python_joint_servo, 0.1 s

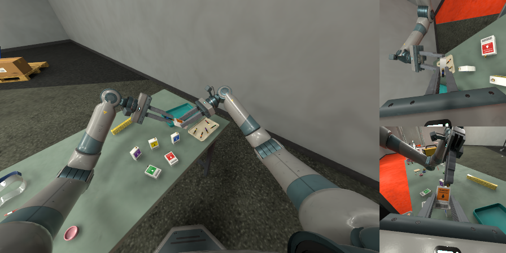R joints 50 20 -35 80 -75 90 -51, 613 1 160, -30 86 -40, 95 23 -21, 44. L joints 43 26 -23 104 -95 86 80, 617 59 186, 8 -83 -56, -46 46 -76, 16. Torso joints 734. Camera 137 -6 611, 70 -5 -71, -7 -100 0
right.servo_j([0.873, 0.344, -0.604, 1.400, -1.300, 1.564, -0.886])
right.gripper.move(0.044)
left.servo_j([0.744, 0.446, -0.401, 1.822, -1.654, 1.507, 1.392])
left.gripper.move(0.016)
torso.move(0.734)

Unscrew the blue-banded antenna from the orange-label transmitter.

right.gripper.move(0.034)
left.servo_j([0.747, 0.461, -0.407, 1.825, -1.640, 1.496, 0.713])
